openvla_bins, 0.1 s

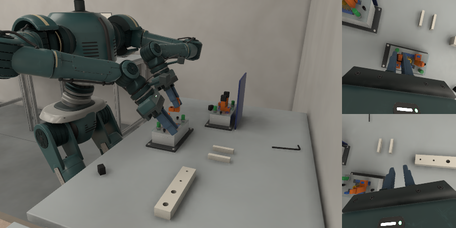R 6 42 803, 63 74 22, -8 35 -93, 23. L 23 -39 1001, 46 88 14, -36 33 -87, 13. Base. Camera 438, 1 -94 -35

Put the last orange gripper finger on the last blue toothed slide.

128 128 128 128 128 128 53 127 133 127 127 130 128 0 128 128 128
